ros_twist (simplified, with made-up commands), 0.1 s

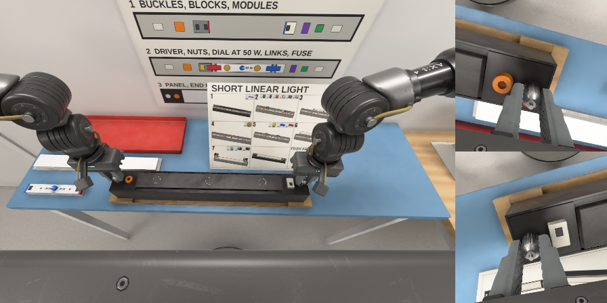R 363 -222 963, 0 0 -100, 5 100 0, 19. L 376 333 963, 0 0 -100, 0 100 0, 19. Base. Head 0 57. Camera 119 0 1500, 54 0 -84, 0 -100 0

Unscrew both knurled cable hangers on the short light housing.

right_twist: {linear: {x: 0.000, y: 0.000, z: 0.000}, angular: {x: 0.00, y: 0.00, z: 0.00}}
right_gripper: {position: 0.010}
left_twist: {linear: {x: -0.001, y: 0.008, z: 0.001}, angular: {x: 0.00, y: -0.01, z: 0.05}}
left_gripper: {position: 0.010}
cmd_vel: {linear: {x: 0.000, y: 0.000}, angular: {z: 0.00}}
head: {pan: 0.00, tilt: 0.00}
